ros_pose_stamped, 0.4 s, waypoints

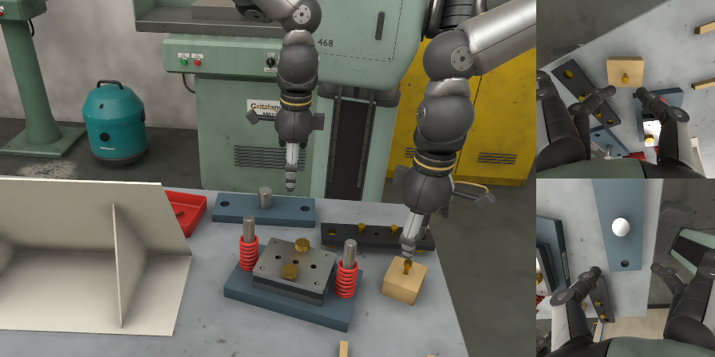R 385 -49 112, 0 -1 -100, -96 -27 0, 73, tips 0 -46 145, 23 102 130, 0 45 147, -23 101 131. L 523 212 107, 0 -1 -100, 97 -24 0, 28, tips 0 24 145, 23 -101 130, 0 -22 147, -23 -99 133. Base. Camera 1183 178 610, -80 -28 -53, -34 94 2
right_pose: {position: {x: 0.3854, y: -0.0490, z: 0.1115}, orientation: {x: 0.798, y: -0.602, z: 0.003, w: 0.005}}
right_gripper: {position: 0.0731}
right_thumb: {thumb_x: 0.0000, thumb_y: -0.0459, thumb_z: 0.1455}
right_index: {index_x: 0.0230, index_y: 0.1023, index_z: 0.1295}
right_middle: {middle_x: 0.0000, middle_y: 0.0449, middle_z: 0.1470}
right_ring: {ring_x: -0.0230, ring_y: 0.1007, ring_z: 0.1309}
left_pose: {position: {x: 0.5234, y: 0.2119, z: 0.1070}, orientation: {x: 0.787, y: 0.617, z: -0.002, w: 0.002}}
left_gripper: {position: 0.0284}
left_thumb: {thumb_x: 0.0000, thumb_y: 0.0242, thumb_z: 0.1448}
left_index: {index_x: 0.0230, index_y: -0.1013, index_z: 0.1304}
left_middle: {middle_x: 0.0000, middle_y: -0.0218, middle_z: 0.1468}
left_ring: {ring_x: -0.0230, ring_y: -0.0988, ring_z: 0.1325}
base: {forward: 0.0000, left: 0.0000, turn_left: 0.000}

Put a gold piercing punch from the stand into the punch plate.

right_pose: {position: {x: 0.3854, y: -0.0489, z: 0.1115}, orientation: {x: 0.798, y: -0.602, z: 0.002, w: 0.004}}
right_gripper: {position: 0.0739}
right_index: {index_x: 0.0230, index_y: 0.1024, index_z: 0.1298}
right_middle: {middle_x: 0.0000, middle_y: 0.0452, middle_z: 0.1470}
right_ring: {ring_x: -0.0230, ring_y: 0.1036, ring_z: 0.1280}
left_pose: {position: {x: 0.5234, y: 0.2118, z: 0.0645}, orientation: {x: 0.787, y: 0.617, z: -0.002, w: 0.002}}
left_gripper: {position: 0.0286}
left_thumb: {thumb_x: 0.0000, thumb_y: 0.0240, thumb_z: 0.1448}
left_index: {index_x: 0.0230, index_y: -0.1032, index_z: 0.1293}
left_middle: {middle_x: 0.0000, middle_y: -0.0224, middle_z: 0.1470}
left_ring: {ring_x: -0.0230, ring_y: -0.1027, ring_z: 0.1289}
